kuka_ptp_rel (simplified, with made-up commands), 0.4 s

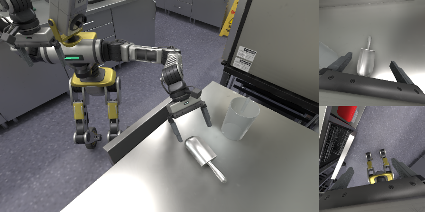R joints 153 4 -112 72 -27 100 -120, 341 17 1181, 0 0 -100, 0 -100 0, 110. L joints 104 70 -84 79 -117 76 30, 559 547 1040, 58 37 -73, 41 -90 -13, 110. Torso joints 309. Camera 930 402 1558, -69 4 -72, 4 100 1

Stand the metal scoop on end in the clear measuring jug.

R: PTP_REL {A1 0.02, A2 -0.05, A3 0.02, A4 -0.23, A5 0.03, A6 0.18, A7 -0.06}
L: PTP_REL {A1 2.23, A2 -1.80, A3 -2.71, A4 -0.82, A5 -2.00, A6 -0.71, A7 3.83}
SET_torso({t1 -1.0})
